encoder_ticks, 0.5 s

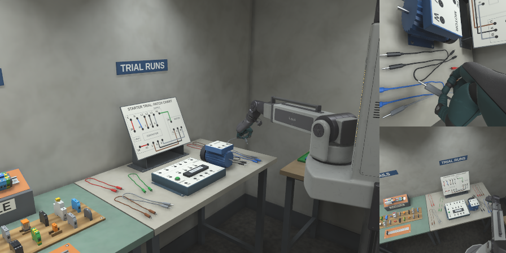R joints 43 89 58 13 -61 -75, 520 -411 123, -10 -45 -89, 92 30 -25, 0, tips 18 42 103, 20 54 103, 7 33 72, -8 29 66, -17 31 58. Torso joints 704. Base. Camera 85 1305 667, 41 -88 -26, -91 -42 -1
2537,3060,58,2194,1354,1191,0,18,42,103,20,54,103,7,33,72,-8,29,66,-17,31,58,704,0,0,2048

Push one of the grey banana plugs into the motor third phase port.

2314,3055,12,1588,1428,1921,0,18,46,100,21,49,99,7,33,71,-9,29,63,-16,31,58,704,0,0,2048
